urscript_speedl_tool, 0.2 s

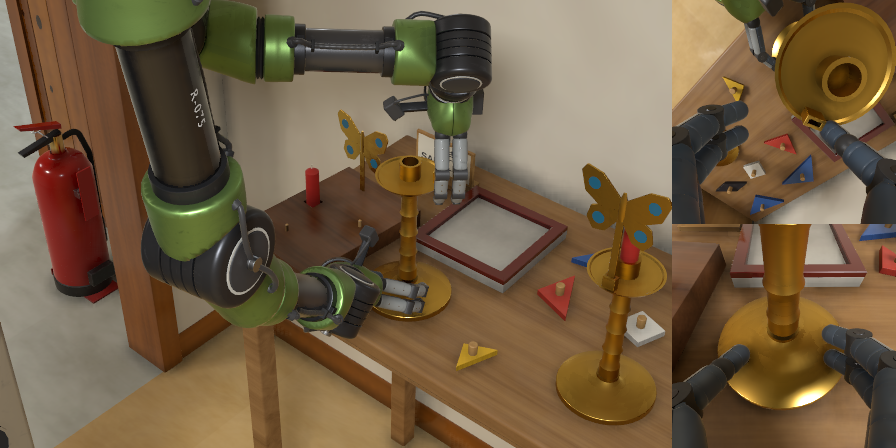R 66 1033 1216, 58 55 60, 76 -9 -64, 61, tips 0 -38 145, 12 40 147, -12 41 146. L 130 832 1202, -1 100 0, -1 0 100, 60, tips 0 39 145, 12 -38 146, -12 -38 146. Base. Camera 1823, -1 60 80, 100 2 0

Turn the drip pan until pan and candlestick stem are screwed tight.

speedl(in_tool([0.000, 0.002, 0.000, 0.00, 0.00, 0.00]), a=5) # right
rq_move(128) # right
set_thumb([0.000, 0.000, 0.000]) # right
set_index([0.000, 0.000, 0.000]) # right
set_middle([0.000, 0.000, 0.000]) # right
speedl(in_tool([0.123, -0.126, 0.001, 0.00, 0.00, 0.07]), a=5) # left
rq_move(133) # left
set_thumb([0.000, 0.000, 0.000]) # left
set_index([0.000, 0.000, 0.000]) # left
set_middle([0.000, 0.000, 0.000]) # left
set_base([0.000, 0.000, 0.00])
